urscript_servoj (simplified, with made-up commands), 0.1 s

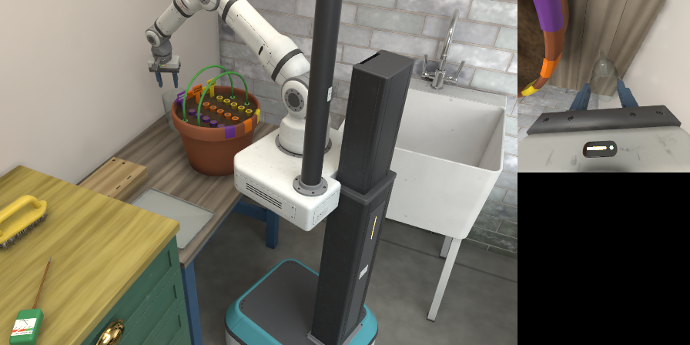R joints 1 55 75 -16 42 -118, 752 -51 246, 15 -19 -97, 78 62 0, 50. Torso joints 602. Base. Camera -576 920 1046, 52 -60 -61, -75 -67 1
servoj([0.0130, 0.9585, 1.3075, -0.2834, 0.7350, -2.0582])
rq_move(140)
set_torso([0.602])
set_base([0.000, 0.000, 0.0000])

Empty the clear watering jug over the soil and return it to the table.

halt
